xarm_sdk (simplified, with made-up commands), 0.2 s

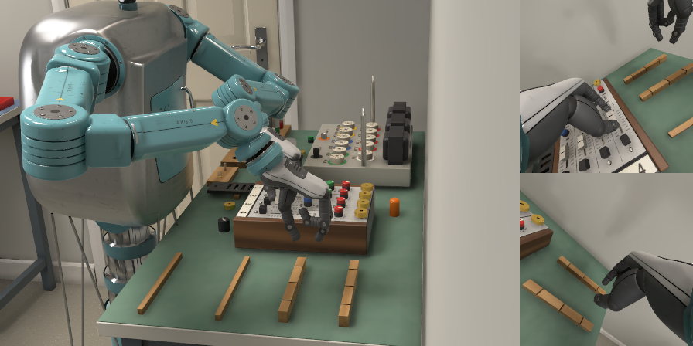R 484 -333 133, 0 0 -100, 100 -1 0, 12, tips 15 28 124, 15 66 125, 6 44 75. L 397 -115 108, -1 -25 -97, -100 2 0, 9, tips 15 -30 124, 15 -63 125, 7 -45 63. Base. Camera 663 -1356 643, -23 91 -36, 97 22 -6
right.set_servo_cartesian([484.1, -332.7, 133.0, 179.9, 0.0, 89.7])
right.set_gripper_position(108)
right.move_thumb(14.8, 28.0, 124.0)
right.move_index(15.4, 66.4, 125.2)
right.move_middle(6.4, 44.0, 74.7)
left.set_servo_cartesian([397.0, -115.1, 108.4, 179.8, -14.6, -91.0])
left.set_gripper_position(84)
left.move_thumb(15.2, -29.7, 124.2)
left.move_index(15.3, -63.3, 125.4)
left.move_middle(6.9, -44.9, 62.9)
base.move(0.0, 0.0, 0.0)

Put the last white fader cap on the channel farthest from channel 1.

right.set_servo_cartesian([484.0, -332.5, 133.0, 179.9, 0.0, 89.7])
right.set_gripper_position(106)
right.move_thumb(15.0, 28.3, 124.0)
right.move_index(15.2, 66.0, 125.1)
left.set_servo_cartesian([396.2, -118.4, 103.6, 180.0, -15.0, -90.6])
left.set_gripper_position(0)
left.move_thumb(16.2, -43.2, 120.1)
left.move_index(17.2, -50.5, 121.5)
left.move_middle(6.9, -45.0, 62.8)
